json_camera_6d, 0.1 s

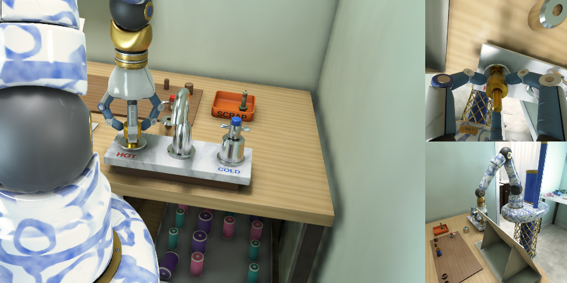R -163 -17 862, -10 85 52, 94 25 -24, 37, tips 0 -27 131, 24 13 132, -22 13 132. Base. Camera 1372, 10 -85 -52
{"arm": {"position": [-0.163, -0.017, 0.862], "rotation": [0.331, -0.466, 0.821, 0.939, 0.250, -0.237], "gripper": 0.037, "thumb": [0.000, -0.027, 0.131], "index": [0.024, 0.013, 0.132], "middle": [-0.022, 0.013, 0.132]}, "base": [0.000, 0.000, 0.000]}

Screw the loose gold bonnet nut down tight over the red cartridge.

{"arm": {"position": [-0.164, -0.018, 0.861], "rotation": [-0.131, -0.526, 0.840, 0.986, 0.019, 0.166], "gripper": 0.038, "thumb": [0.000, -0.027, 0.132], "index": [0.024, 0.013, 0.132], "middle": [-0.023, 0.014, 0.132]}, "base": [0.000, 0.000, 0.000]}
